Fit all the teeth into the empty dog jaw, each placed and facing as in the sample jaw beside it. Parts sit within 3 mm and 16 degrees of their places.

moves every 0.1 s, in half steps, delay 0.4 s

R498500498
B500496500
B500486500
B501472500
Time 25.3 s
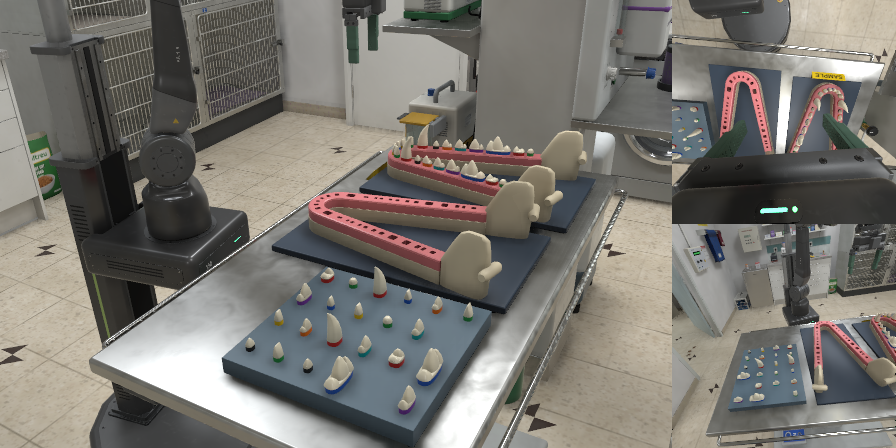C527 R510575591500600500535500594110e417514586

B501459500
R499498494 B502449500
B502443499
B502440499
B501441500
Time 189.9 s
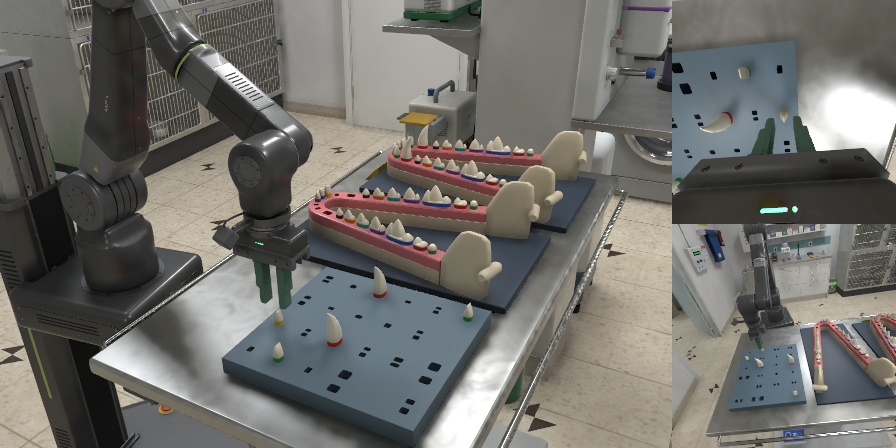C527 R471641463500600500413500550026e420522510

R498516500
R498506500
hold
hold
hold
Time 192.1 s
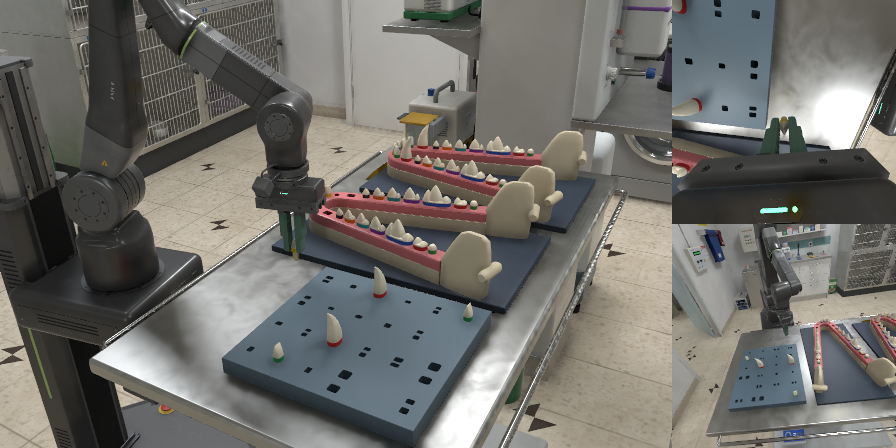C527 R476637507500600499403500526012e411517529

R512484618502480500500
R510488608502482500500
R508490592502484500500
R506492564502490502500
R504496538500494502500
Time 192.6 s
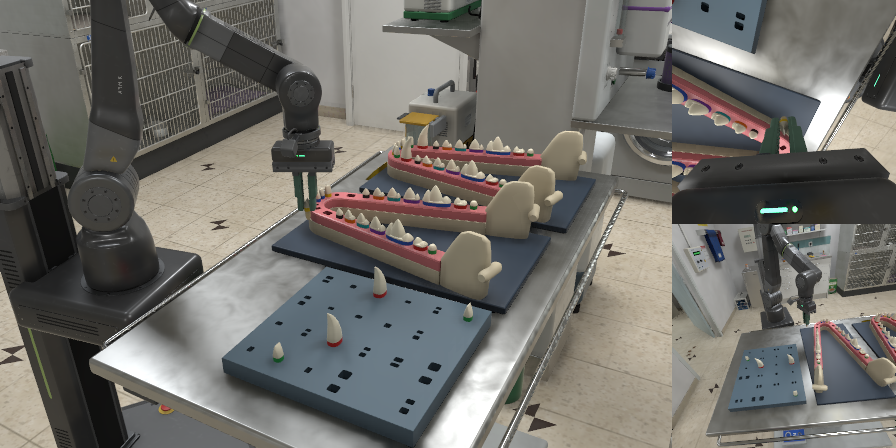C527 R480633539500600499400500506012e409516538

R502498516
hold
hold
hold
hold
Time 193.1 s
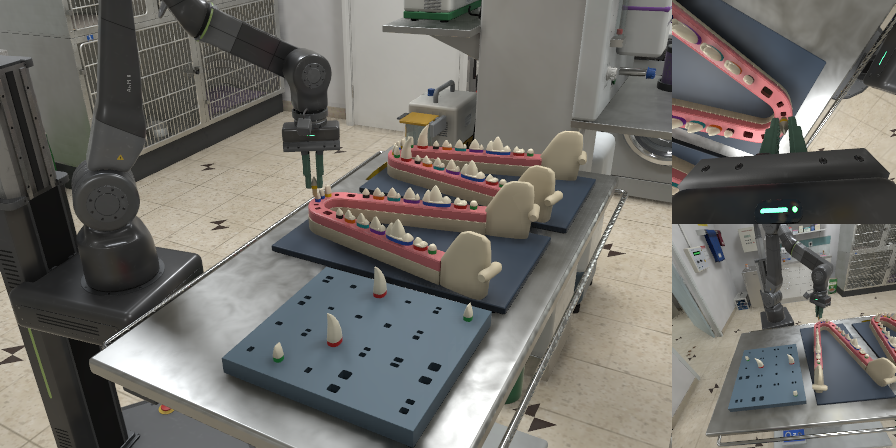C527 R482632555499600499400499497012e410517542

hold
R500500498
R499500496
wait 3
R500512500
R500526500
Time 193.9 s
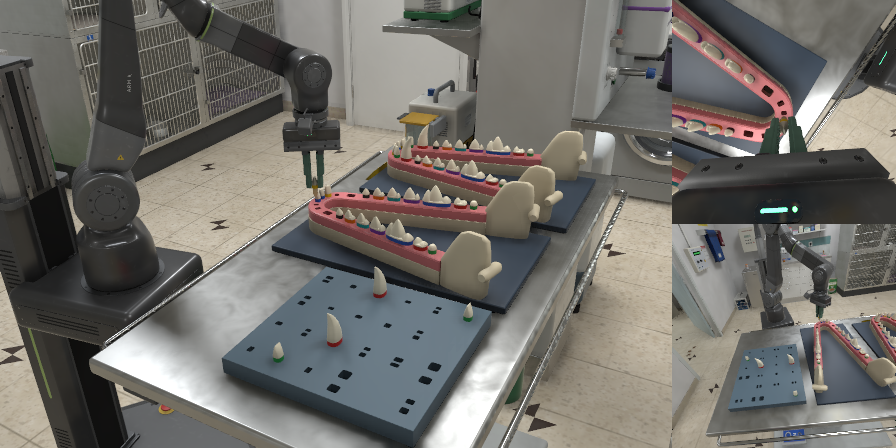C527 R482632555500600500400500498012e410517542

R498532498
R498528498
R498524498
R500522500
R500516498
R498510498
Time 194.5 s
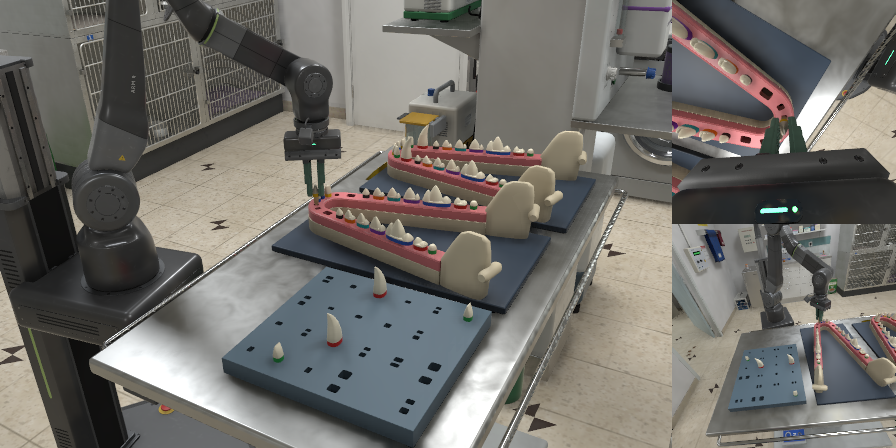C527 R482638555499600500400499498012e414518544

hold
hold
R498502498500500500510
R498502498500500500508
hold
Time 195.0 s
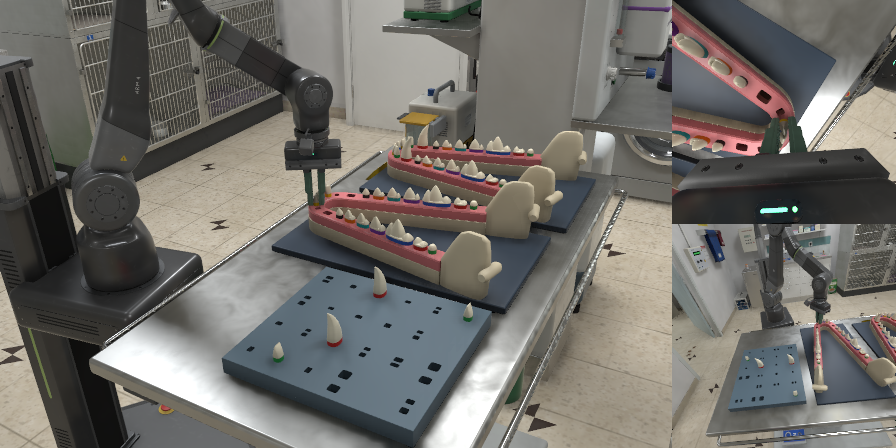C527 R483642555500600500400500498012e417519545

hold
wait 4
R500480498
R502462498
R506452488
R515454474500504500507
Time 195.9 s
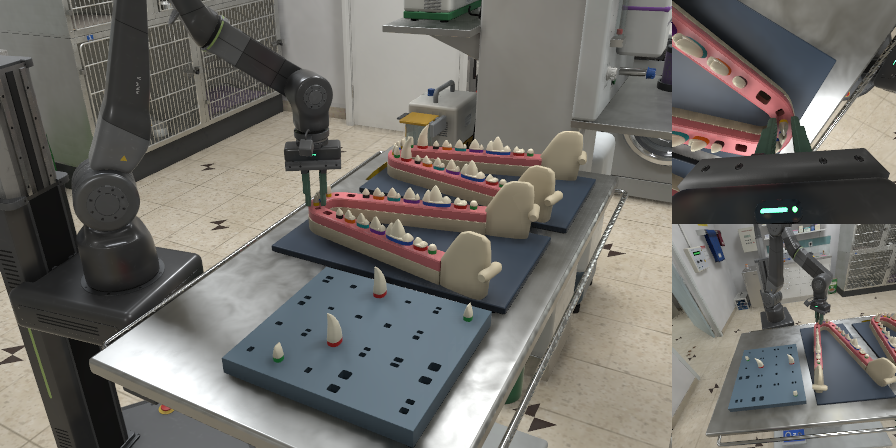C527 R482642555500600500400500498020e417519545

R532462452500510500500
R550470429500512500500
R564478410500514500500
R572484400500516500500
R573492396500518500500
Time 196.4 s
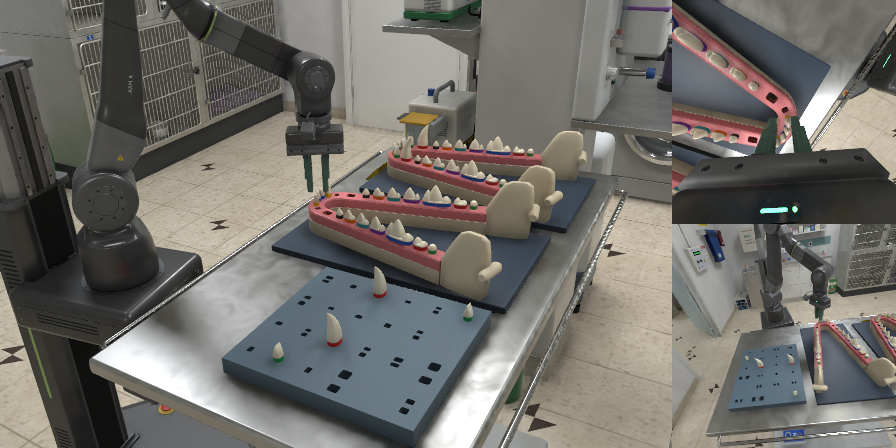C527 R486631549500600500400500501020e413517541

R573498396500518498500
R573504396500518498500
R573510396498518498500
R573518398498518500500
R571524398500518500500
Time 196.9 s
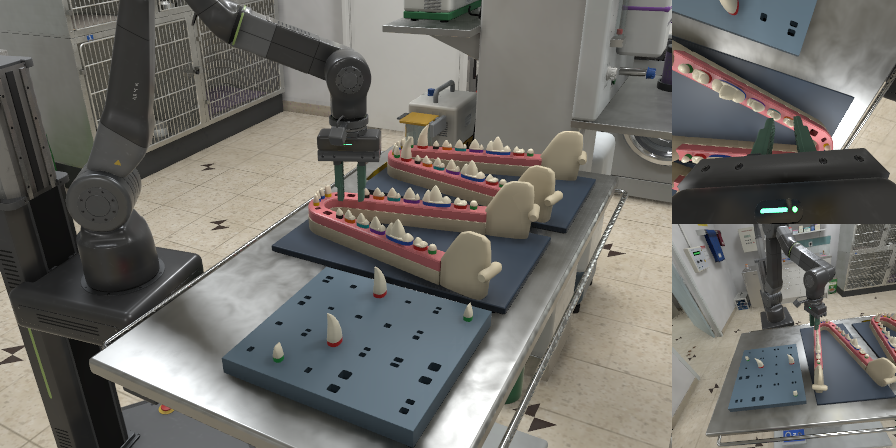C527 R505628522500600501401500516027e426522534

R571528398500518498500
R571530398498518498500
R571528398498518498500
R571526398500518498500
R565522408500516498500
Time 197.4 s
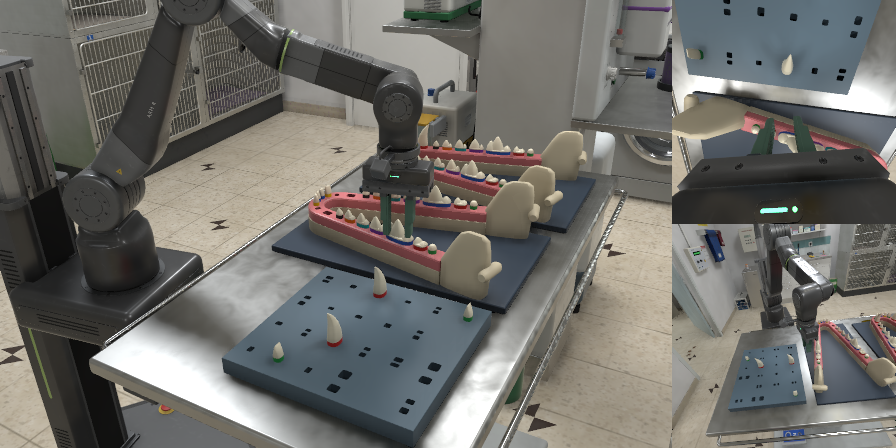C527 R525633493500600501406499533027e447534521

R554518422500514498500
R537512447498510498500
R522508469498506500500
R510502488
hold
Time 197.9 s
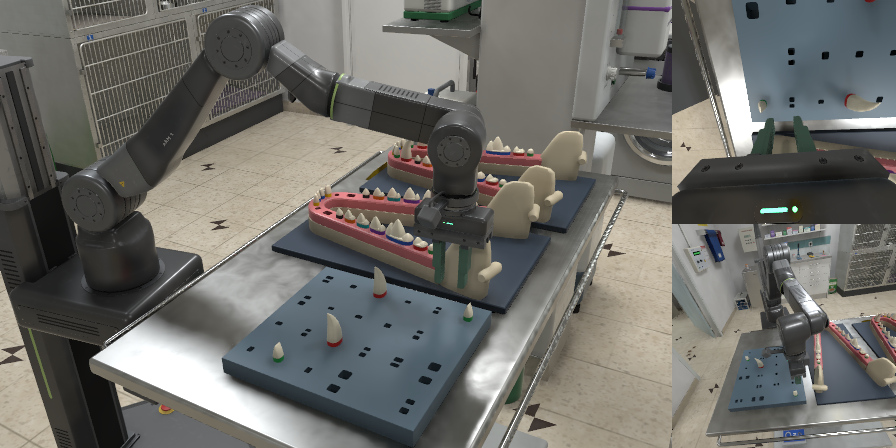C527 R543640467500600501412500547027e464553507

R498498500500500498500
hold
hold
hold
hold
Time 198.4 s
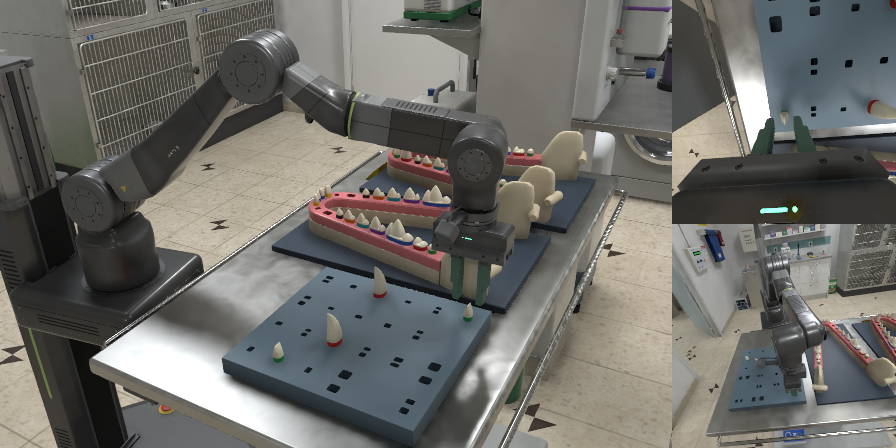C527 R546641462500600500413500550027e467558505

R498498502
hold
R498498502
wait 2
R498518500
R498538500
R498542500
R496530501500500500473
R496516501
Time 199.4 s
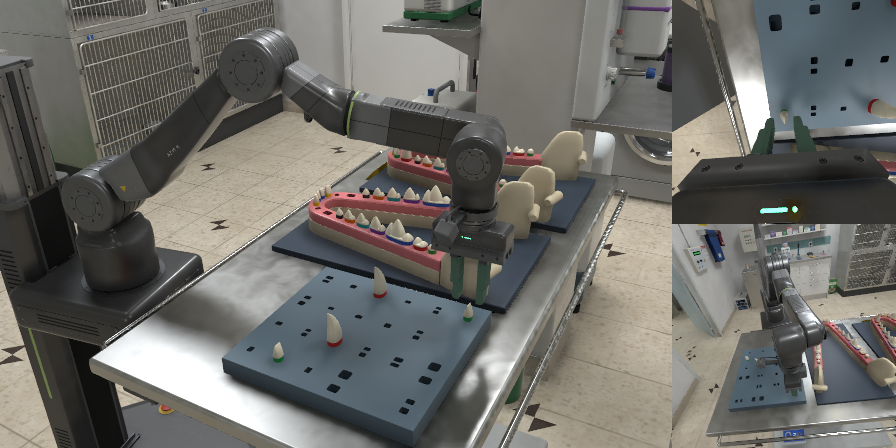C527 R546641462500600500413500550027e467558505

R498506500
hold
hold
hold
hold
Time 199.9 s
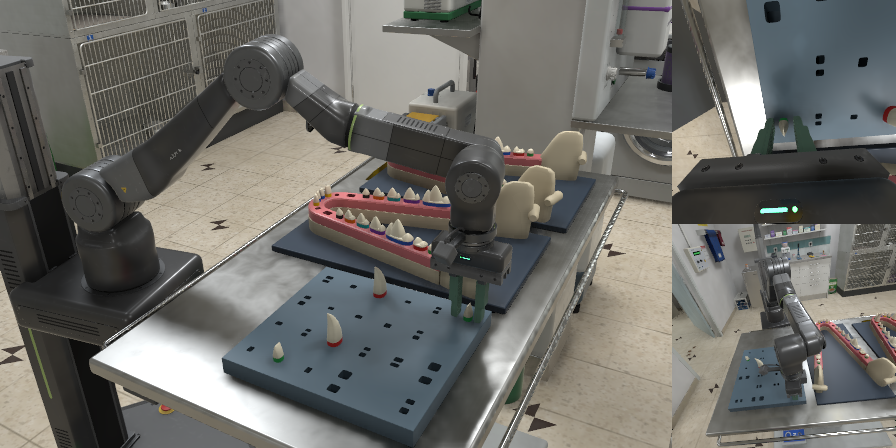C527 R546650463500600500413500550025e469560504

hold
R498474502
R497452503500498500500
R492444512500494500500
R485448526500486500500
R472450549500470500500
R460452570500458500500
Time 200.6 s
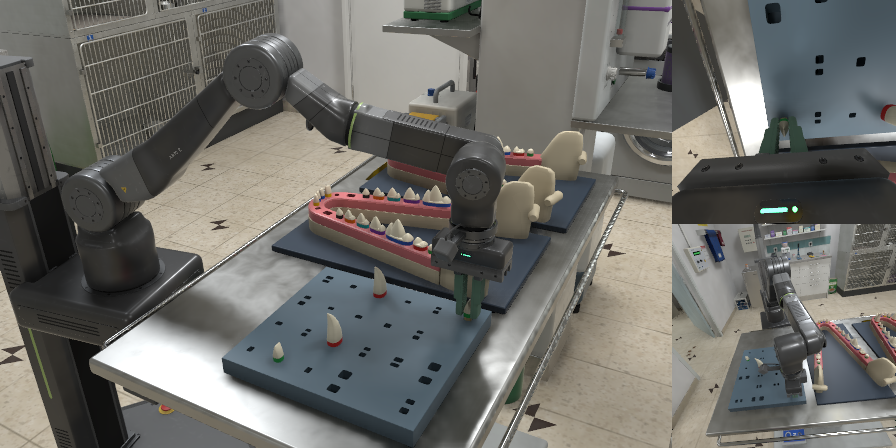C527 R546645463500600500413500549013e468558505

R452454589500448500500
R447456600500440500500
R443460605500438502500
R443464605500438502500
R443470605502438500500
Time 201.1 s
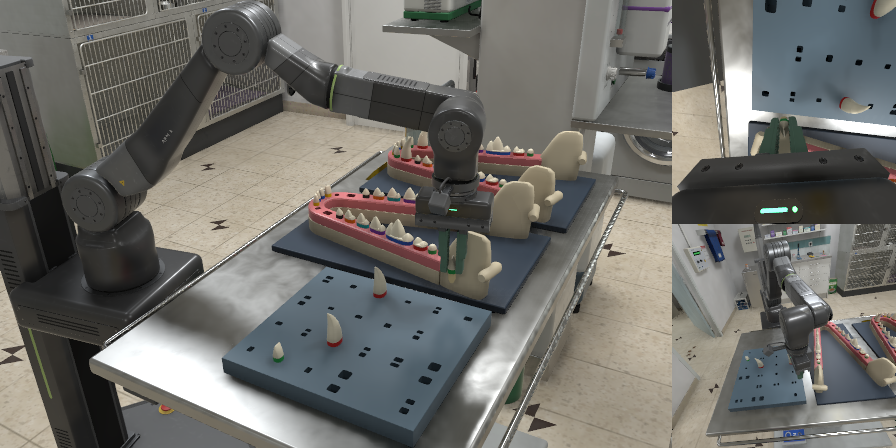C527 R538632478500600500402500520013e457544514

R443476603502438500500
R443486603500438502500
R443496603500438502500
R443506603502438500500
R443512603502438500500
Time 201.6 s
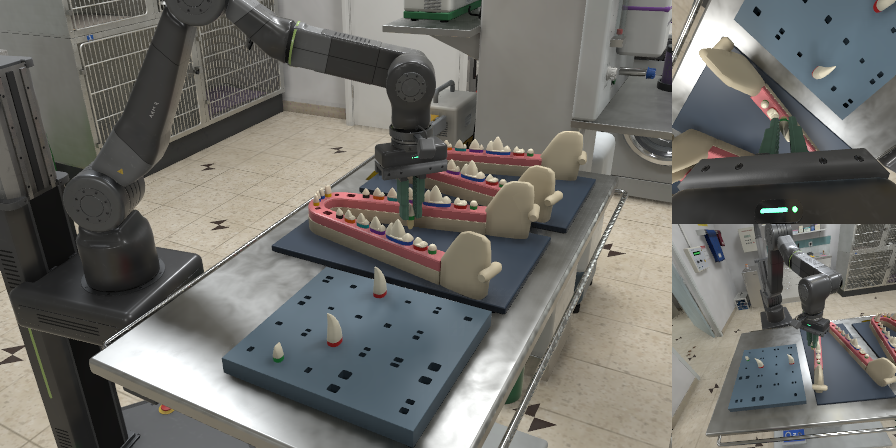C527 R524623507500600500408500461013e440529528

R443516603500438500500
R443520605500438500500
R443520603502438500500
R445518600502440500500
R449516591500444502500
